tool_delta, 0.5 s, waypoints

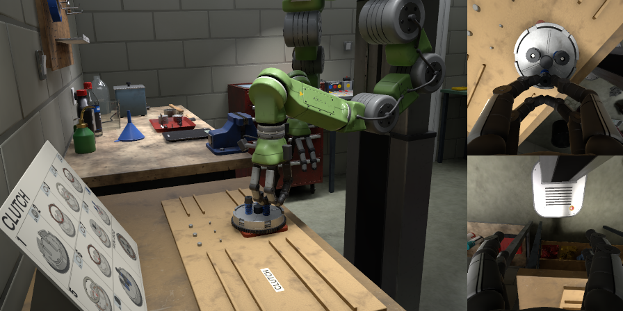R 197 374 1284, 0 100 0, 38 0 -93, 126, tips 18 -74 147, 18 74 147, -18 74 147, -18 -74 147. L 77 342 867, 0 100 0, 63 0 78, 12, tips 19 14 146, 18 -15 146, -18 -6 143, -18 4 143. Base. Camera 430, -1 26 97, 100 4 0

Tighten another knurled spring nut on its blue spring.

R500500500 L500496499500500524488t499478489i500534482m500523486r500476485 B500500500
